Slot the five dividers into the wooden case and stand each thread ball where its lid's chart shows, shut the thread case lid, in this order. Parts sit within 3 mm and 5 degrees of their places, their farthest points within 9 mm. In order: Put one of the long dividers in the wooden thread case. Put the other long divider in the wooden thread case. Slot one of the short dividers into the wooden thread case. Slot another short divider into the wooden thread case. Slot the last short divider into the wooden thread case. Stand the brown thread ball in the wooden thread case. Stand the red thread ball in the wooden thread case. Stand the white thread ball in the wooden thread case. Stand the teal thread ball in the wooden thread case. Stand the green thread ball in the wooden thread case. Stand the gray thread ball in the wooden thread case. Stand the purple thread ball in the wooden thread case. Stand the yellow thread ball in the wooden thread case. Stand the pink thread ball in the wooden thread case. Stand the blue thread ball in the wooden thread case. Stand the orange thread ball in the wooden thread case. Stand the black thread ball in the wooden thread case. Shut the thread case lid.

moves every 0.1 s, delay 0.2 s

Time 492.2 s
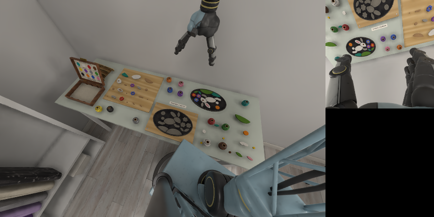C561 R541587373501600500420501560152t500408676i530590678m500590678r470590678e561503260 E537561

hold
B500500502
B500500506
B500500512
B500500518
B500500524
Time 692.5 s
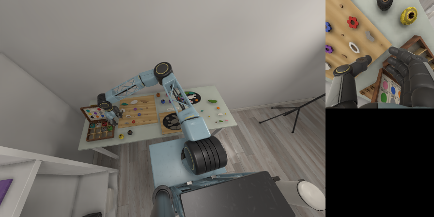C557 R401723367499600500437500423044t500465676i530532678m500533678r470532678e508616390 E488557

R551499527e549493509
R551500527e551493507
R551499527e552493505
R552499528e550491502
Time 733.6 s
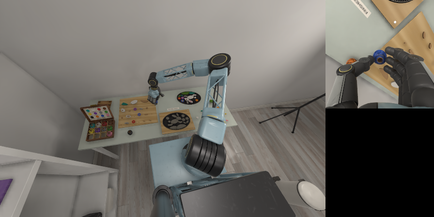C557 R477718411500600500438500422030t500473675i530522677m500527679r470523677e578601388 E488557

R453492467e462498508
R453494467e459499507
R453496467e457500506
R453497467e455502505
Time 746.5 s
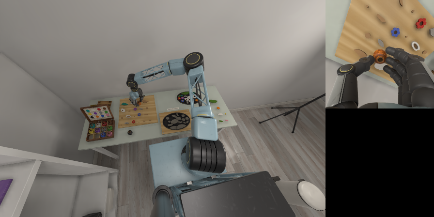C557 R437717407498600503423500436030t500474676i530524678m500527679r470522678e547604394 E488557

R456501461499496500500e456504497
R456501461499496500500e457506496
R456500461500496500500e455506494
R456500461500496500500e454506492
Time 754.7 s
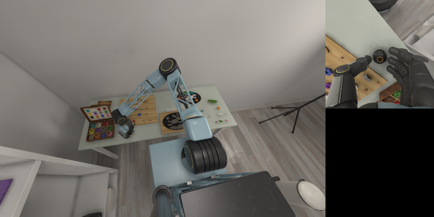C557 R423735339500600500438500422044t500465676i530532678m500533678r470533678e511612391 E488557

Rt500512500i500489500m500489500r500489500
Rt500502500i500499500m500499500r500499500
Rt500503499i500501500m500499499r500501500
Rt500502498
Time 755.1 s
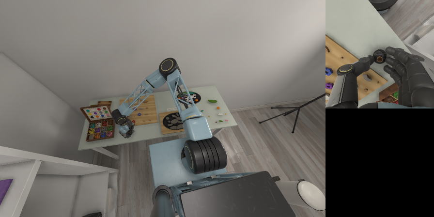C557 R423735339500600500438500422030t500473676i530522678m500526679r470522678e511612391 E488557

Rt500506498i500498500m500494499r500498500
hold
hold
hold
R499494500
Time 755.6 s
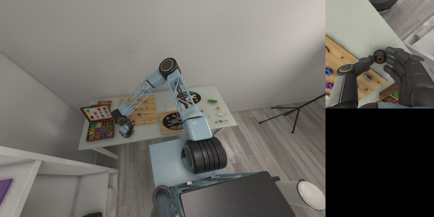C557 R423735339500600500438500422030t500474675i530523678m500527678r470522678e511612391 E488557

R497487499t500504499
R488479498e494490497
R478476497e487490495
R465475496e477491492
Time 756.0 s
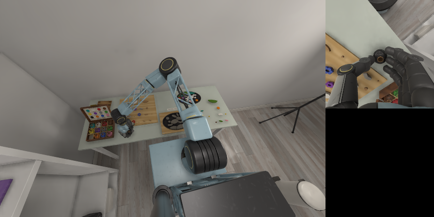C557 R423733339500600500438500422030t500474675i530522678m500527679r470522678e511610391 E488557

R456475495e469494489
R451478494e464497487
R449481494e462499485
R448485493e460502483
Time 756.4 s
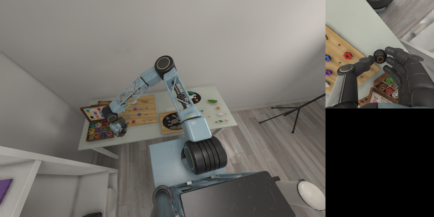C557 R410723338500600500438500422030t500474675i530522678m500527679r470522678e503606388 E488557

R447489493e461504482
R447493493e461508481
R447496494e460511479
R447500493e458514476
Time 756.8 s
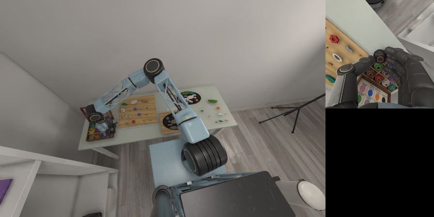C557 R389716335501600500438500422030t500474675i530522678m500527679r470522678e487607381 E488557

R446504493e460513474
R446507493e459515471
R447508494m500493498e460516469
R449510494e463518468
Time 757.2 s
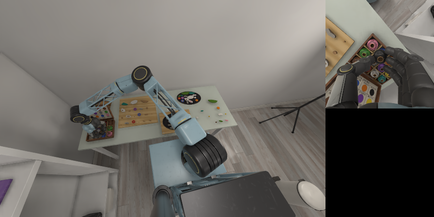C557 R364716332501600499437500422030t500474675i530522678m500527679r470522678e465614368 E488557

R452511494e465520467
R460513495
R470514497
R483514499
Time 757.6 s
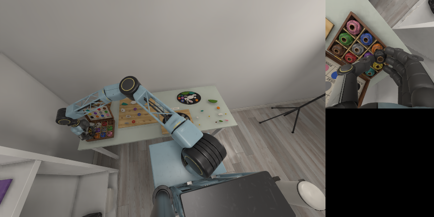C557 R345720330501600499437500422030t500474676i530522678m500527679r470522678e453620358 E488557

R493512500
R499507501
hold
hold
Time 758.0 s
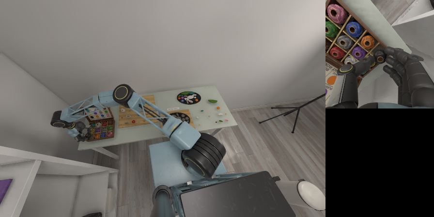C557 R337726329501600500437500422030t500474676i530522678m500527679r470522678e446625350 E488557

hold
R500500500
hold
R501502500
R501506500
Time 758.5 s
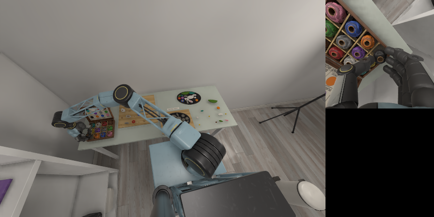C557 R337726329500600500437500422030t500474676i530522678m500527679r470522678e446625350 E488557

R501510500
R501513500e501510500
R501514500
R501511501
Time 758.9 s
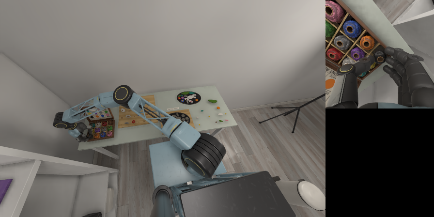C557 R337729329500600500437500422030t500474676i530522678m500527679r470522678e446627350 E488557

R500507500
hold
hold
hold
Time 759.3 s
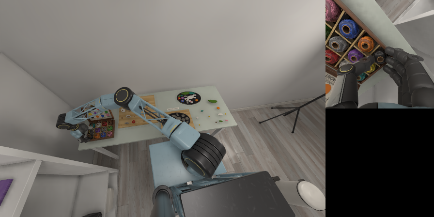C557 R337734329500600500437500422029t500474676i530522678m500527679r470521678e446630349 E488557

hold
R501500500t500503500m500494499
R501499500t500501500m500498500
R501498500t500500499m500501500
R501497500t500500499i500501500r500501500
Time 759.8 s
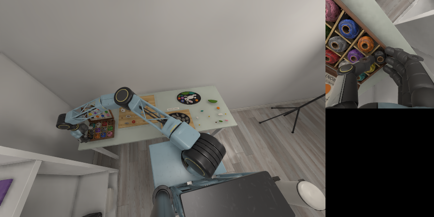C557 R337734329500600500437500422030t500474676i530522678m500527679r470521678e446630350 E488557

R501492500t500499500i500502500m500501500
R501485501500501500500t500498500m500501500r500502500
R501477506500505500500t500496500i500504500m500503500r500504500
R502473513500509500500t500493500i500508500m500506499r500509500e507486508
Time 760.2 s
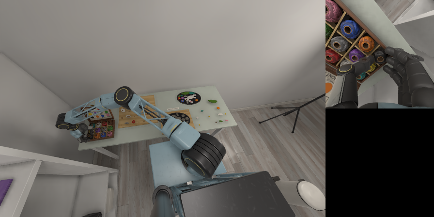C557 R337731329500600500437500422032t500473676i530523678m500529679r470522678e446629350 E488557

R504475517500514500500t500490500i500511500m500508499r500512500e509487510
R505479519499517500500t500491500i500510500m500507499r500511500e508490510
R504481519500519500500m500504500e507489508
R504484518500519500500m500501500
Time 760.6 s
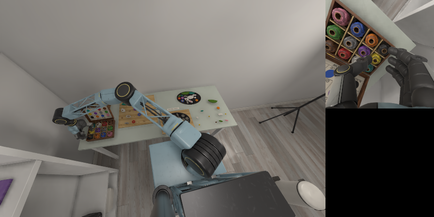C557 R338722334500600500426500432046t500465676i530532678m500535678r470532678e448624353 E488557

R503485517500519500500
R504485516500519499500i500501500
R503484515500519499500
R503485513500519500500e505493505
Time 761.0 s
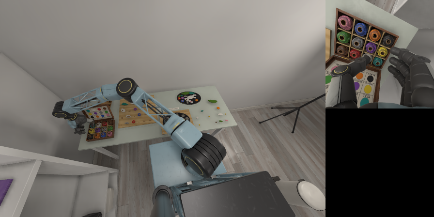C557 R340715342500600500411500455053t500461676i530536678m500537678r470537678e451619356 E488557

R503485513500519500500
R503485513500519500500
R502484512500519500500
R503484511499519500500
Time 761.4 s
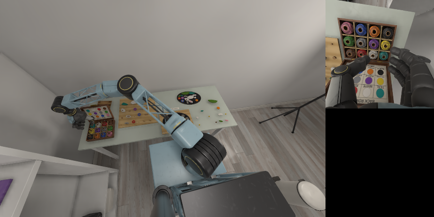C557 R341708348500600500401500484053t500461676i530537678m500537678r470537678e454614358 E488557

R502484511500519500500e505492503
R502484511500519500500
R502485509500518500500
R502484510500519499500
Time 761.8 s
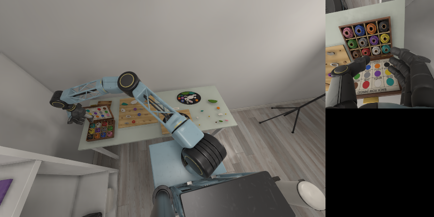C557 R342701352500600500401500512053t500461676i530537678m500537678r470537678e455610359 E488557

R503484511500519499500
R502484510500519500500e504492502
R502485511500519500500e503494502
R502484511500519500500e504494502
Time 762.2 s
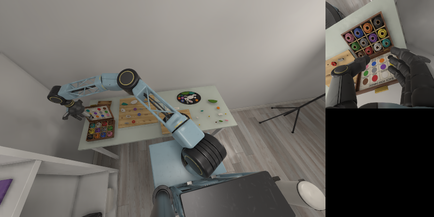C557 R343696356500600500406500535053t500461676i530537678m500537678r470537678e456606359 E488557

R502484512500519500500e504491501
R503485512500519500500
R503486513500519500500
R503487514500518500500
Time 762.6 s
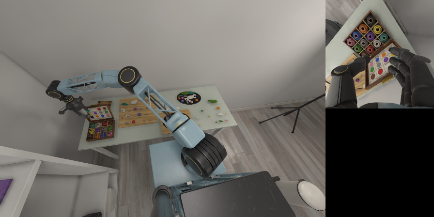C557 R343689361500600500420500559053t500461676i530537678m500537678r470537678e458603360 E488557

R503487515500518500500
R504488517500519500500e504496503
R505490519500519500500
R505493520500519500500
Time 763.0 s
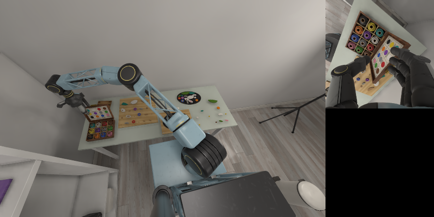C557 R345684367500600500438500579053t500461676i530537678m500537678r470537678e459599360 E488557

R505495522500519500500
R506496524500519500500
R506500526500518500500
R506504526500517500500
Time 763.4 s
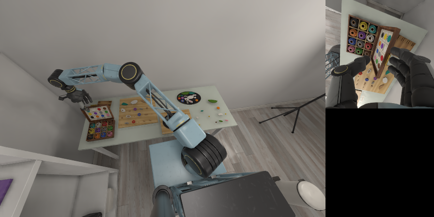C557 R347681375500600500462500593053t500461676i530537678m500537678r470537678e461598362 E488557

R505508519500513500500e500509504
R503509511500507500500
R501507504500503500500
hold
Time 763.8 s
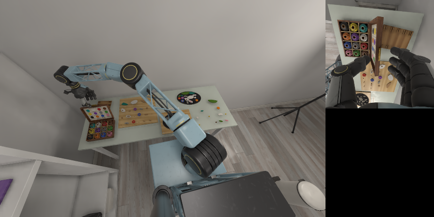C557 R349683384500600500483500599053t500461676i530537678m500537678r470537678e462599363 E488557

hold
hold
R501507500
R501514500
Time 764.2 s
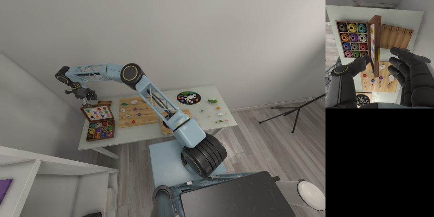C557 R349684385500600500484500599053t500461676i530537678m500537678r470537678e462601363 E488557

R500521500
R500522499
R501519497
R502512494
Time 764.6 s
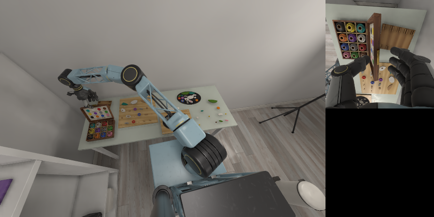C557 R349691385500600500484500599053t500461676i530537678m500537678r470537678e461603363 E488557

R502502489501500500500e505499503
R503496483502500500500
R504494478502500501500
R505495475503500501500
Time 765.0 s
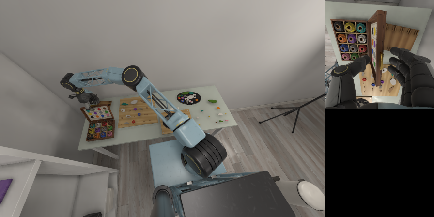C557 R349694381500600501484499599053t500461676i530537678m500537678r470537678e462604364 E488557

R506496472503500500500
R505497470502500500500e503486499
R505500468502500500500e503489499
R506502469502500500500e502490498
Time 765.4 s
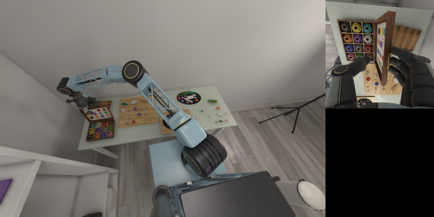C557 R351693371499600505484495599053t500461676i530537678m500538678r470537678e464598364 E488557

R506504468504500500500e501489496
R505506467505500501500
R505509467507500501500
R506512468508500501500
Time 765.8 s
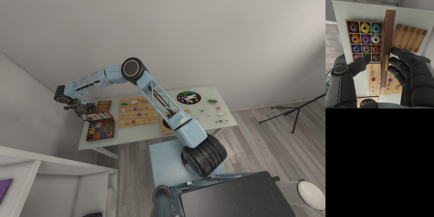C557 R353694357498599511484488598053t500461676i530537678m500537678r470537678e465592363 E488557

R506515469509500501500e490491487
R506518471509500502500
R505522473509500501500
R504523474509500501500
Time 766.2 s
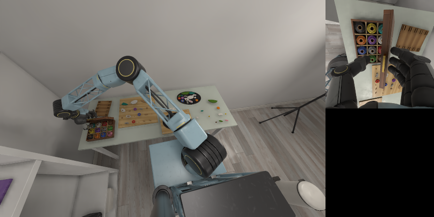C557 R355699346496597522485478596053t500461676i530537678m500537678r470537678e462588359 E488557

R504525476509500501500e481504482
R504526479509500502500e482506483
R504527482509500502500e481509482
R503527484509500501500e481510481
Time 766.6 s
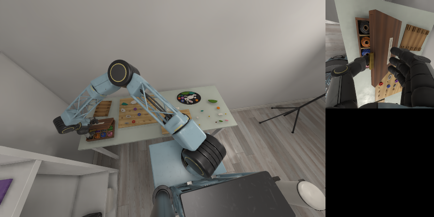C557 R357709336495594535485465593053t500461676i530537678m500537678r470537678e455587352 E488557

R503526487508500501500e482512483
R502525490507500501500
R502522492506500501500
R501519493506499501500
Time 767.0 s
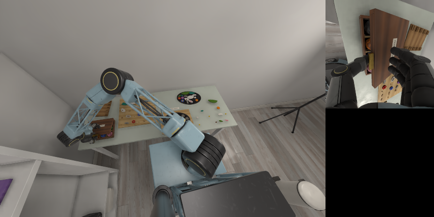C557 R358720330493589546486454588054t500461676i530537678m500537678r470537678e447591344 E488557

R501516496505500501500
R502513498504500501500
R501509499t500500501
R501507499502500500500
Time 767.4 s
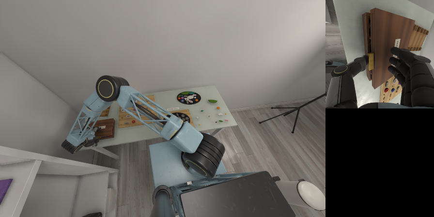C557 R358728328492585552487447584054t500461676i530537678m500537678r470537678e441596339 E488557

R501505499502500500500
R500504499t500501500
R500503500t500502500e500505502
R500502500
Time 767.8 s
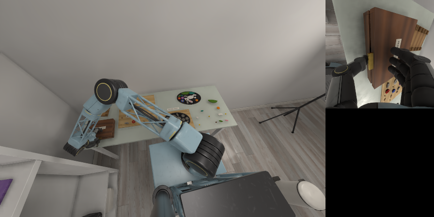C557 R358731327491583555487445582054t500460677i530537678m500537678r470537678e440598336 E488557

R501502500501500500500t500502499
R500502500
R500502499
R500502500
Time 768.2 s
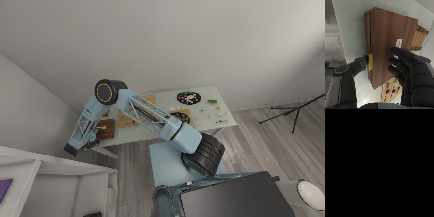C557 R358732327491583555487444582053t500461676i530537678m500537678r470537678e439600336 E488557

R501502500501500501500
R501502500
R500502499
R500502500
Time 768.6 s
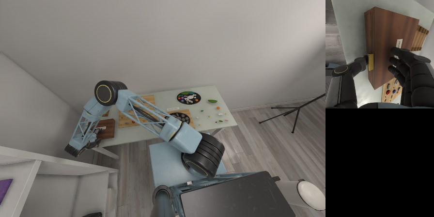C557 R358733327491582556487443581053t500461676i530537678m500537678r470537678e439600336 E488557

R500502500t500499500
hold
R501501500
hold
